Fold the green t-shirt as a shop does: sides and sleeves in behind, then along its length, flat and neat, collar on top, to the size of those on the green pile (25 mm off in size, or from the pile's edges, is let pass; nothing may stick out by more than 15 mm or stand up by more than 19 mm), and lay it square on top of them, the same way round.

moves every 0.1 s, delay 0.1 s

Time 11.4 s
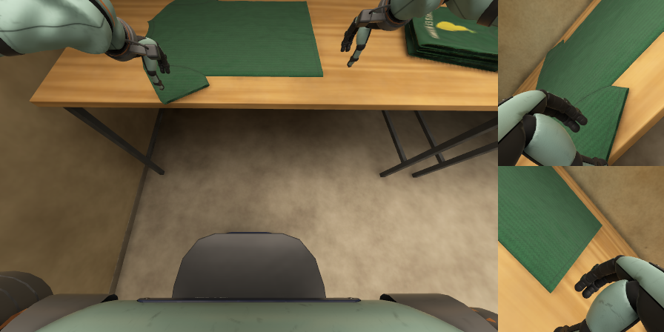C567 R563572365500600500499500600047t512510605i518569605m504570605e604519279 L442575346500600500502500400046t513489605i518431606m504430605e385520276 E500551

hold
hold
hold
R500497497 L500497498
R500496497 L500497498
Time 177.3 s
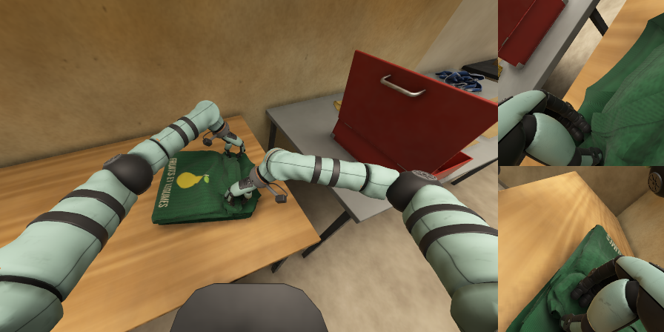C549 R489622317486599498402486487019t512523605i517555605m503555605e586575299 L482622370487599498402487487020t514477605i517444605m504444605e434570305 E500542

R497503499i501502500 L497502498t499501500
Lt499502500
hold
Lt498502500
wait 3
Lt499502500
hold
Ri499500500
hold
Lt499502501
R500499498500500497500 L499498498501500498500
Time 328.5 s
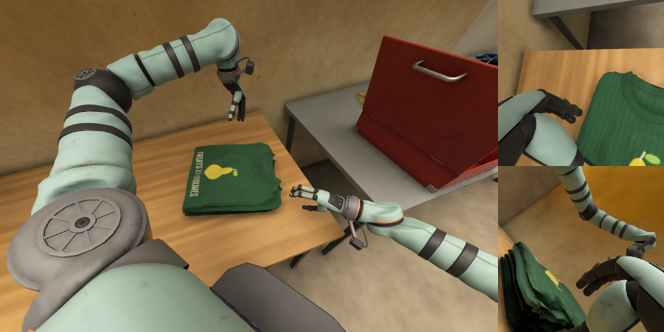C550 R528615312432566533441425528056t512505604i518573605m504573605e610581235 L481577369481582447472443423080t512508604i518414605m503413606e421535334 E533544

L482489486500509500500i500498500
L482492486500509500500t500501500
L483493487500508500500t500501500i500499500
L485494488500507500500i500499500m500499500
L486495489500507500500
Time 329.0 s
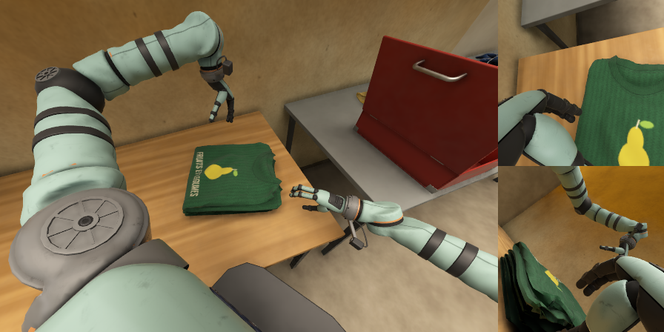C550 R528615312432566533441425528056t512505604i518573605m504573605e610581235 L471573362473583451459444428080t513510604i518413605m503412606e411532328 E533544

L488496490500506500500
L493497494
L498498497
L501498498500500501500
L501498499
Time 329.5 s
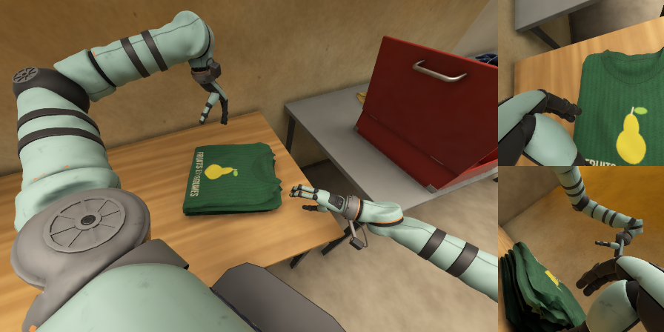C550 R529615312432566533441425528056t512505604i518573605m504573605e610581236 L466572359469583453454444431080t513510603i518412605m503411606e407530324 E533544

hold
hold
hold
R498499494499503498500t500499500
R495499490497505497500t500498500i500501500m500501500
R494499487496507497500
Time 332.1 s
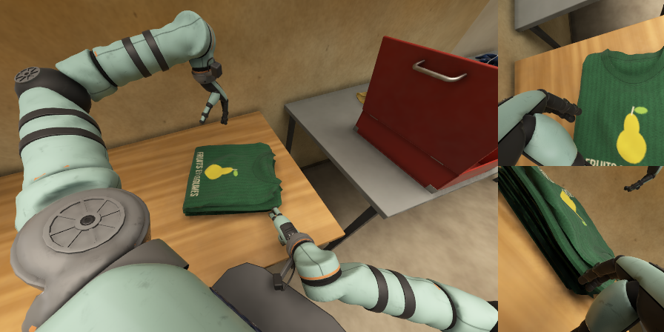C550 R510628297491596527470471591074t512496604i518583605m503582605e593596243 L467572359469583453454444431080t513510603i518412605m503411606e407530324 E533544

R498500503
R500499504501501500500
R499499505
R498499506500501500500
R499499506500501500500
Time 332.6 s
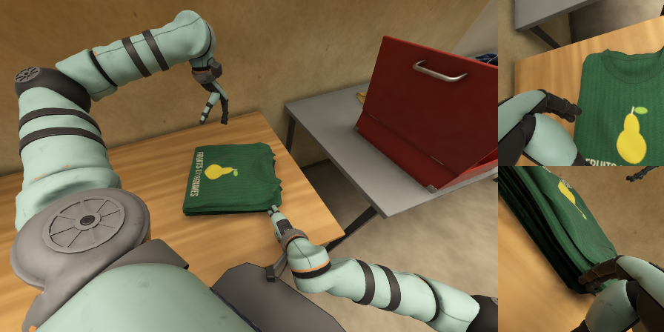C550 R509629300493596526474473592074t512496604i518583605m503583605e590597244 L467572359469583453454444431080t513510603i518412605m503411606e407530324 E533544

R499499506500501500500
R499498505500501500500
R499498505
hold
R501497497
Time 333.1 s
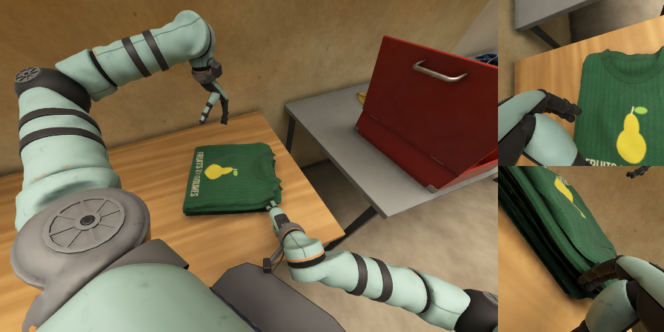C550 R508629303494596526475473593074t512496604i518583605m503583605e588597246 L467572359469583453454444431080t513510603i518412605m503411606e407530324 E533544

R502496492
R503495488501499500500
R504494486500498500500
R504495487500498500500
R503496490
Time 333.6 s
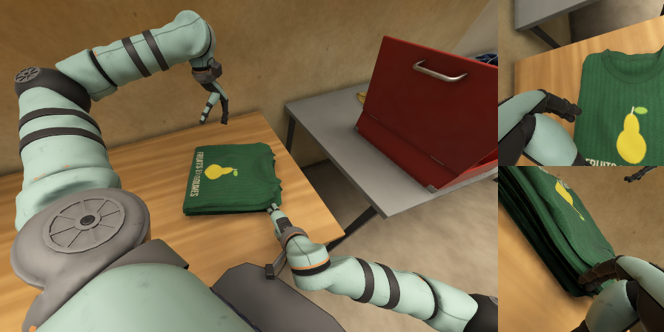C550 R510628300493596526474473593074t512496604i518583605m503583605e590597244 L467572359469583453454444431080t513510603i518412605m503411606e407530324 E533544

R501497494500499500500
hold
hold
hold
hold
R501493498500499500500t501499500i500501500e503494504
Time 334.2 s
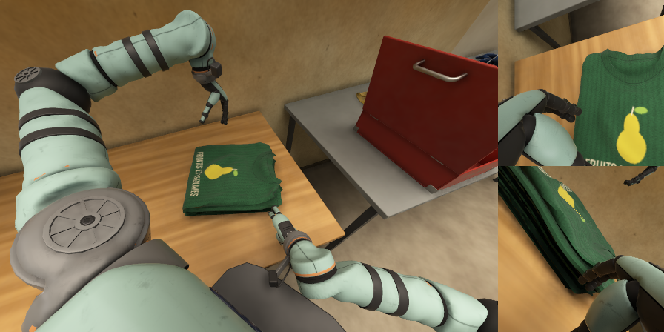C550 R510627297493596526472473592074t512496604i518583605m503583605e592597243 L467572359469583453454444431080t513510603i518412605m503411606e407530324 E533544

R502487497500498500500t501498500i500502500m500502500e505490505
R503483497500498500500e506489505
R504481497499498500500t500498500
R505480497499497500500i500501500m500502500
R506479497499496499500t500498500i500502500
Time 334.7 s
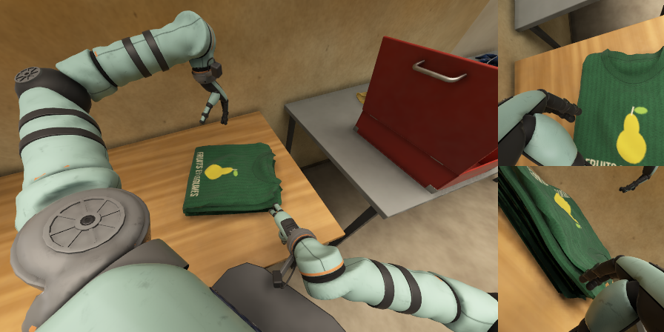C550 R511621296492596525469474592078t513494604i518585605m503584605e594593245 L467572359469583453454444431080t513510603i518412605m503411606e407530324 E533544

R507478497499495499500
R508477497500495500500m500502501
R509477498500495500500m500502500
R511477498500495500500t500499500i500501500m500502500
R513477498500495500500
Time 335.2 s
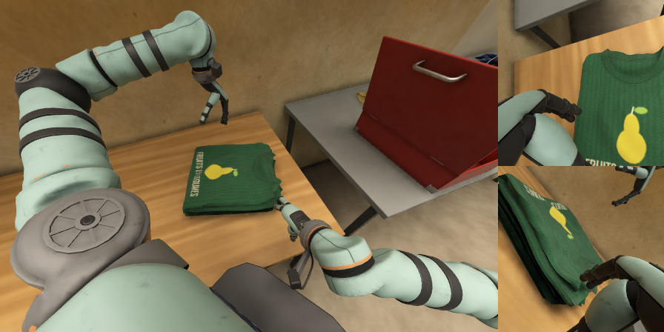C550 R515609296491597523461475589081t513492604i518587605m503587605e601583247 L467572359469583453454444431080t513510603i518412605m503411606e407530324 E533544

R513478498499495500500t500499499m500501500e518472497
R513480499499495500500
R514481500500495500500t500499500i500502499m500501500
R514483499500495500500
R513485499500496500500t500499500m500501500
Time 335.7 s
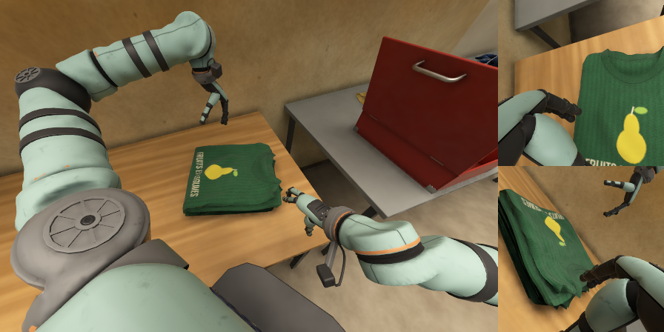C550 R523598296489597522453476585081t513490603i518587605m503589605e610570245 L467572359469583453454444431080t513510603i518412605m503411606e407530324 E533544

R512487500499497500500
R510489500499497500500
R506493499
hold
hold
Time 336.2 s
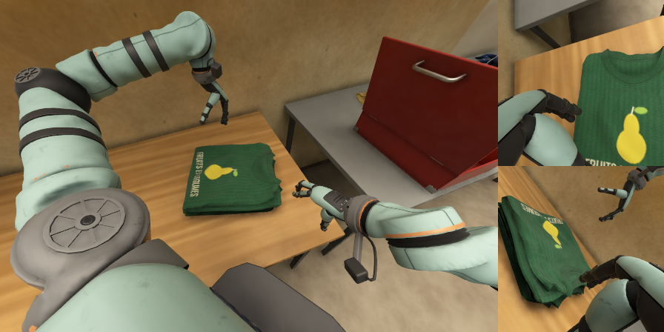C550 R528593296487597520448476582081t513489603i518585605m503589605e615562241 L467572359469583453454444431080t513510603i518412605m503411606e407530324 E533544

hold
hold
hold
hold
hold
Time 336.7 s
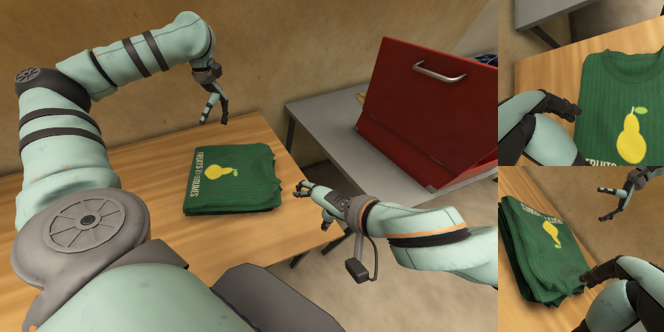C550 R528593296487597520448476582081t513490603i518585605m503589605e615562240 L467572359469583453454444431080t513510603i518412605m503411606e407530324 E533544

hold
hold
hold
hold
hold
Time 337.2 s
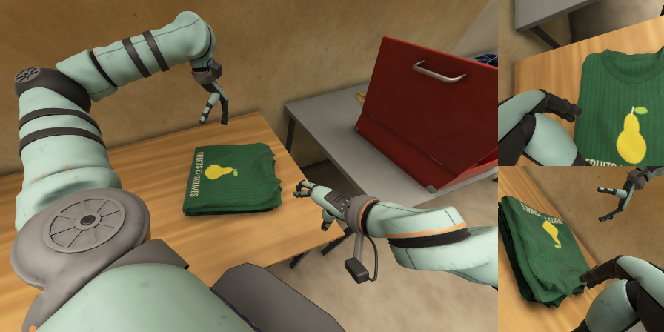C550 R528593296487597520448476582081t513489603i518585605m503589605e615562241 L467572359469583453454444431080t513510603i518412605m503411606e407530324 E533544

done
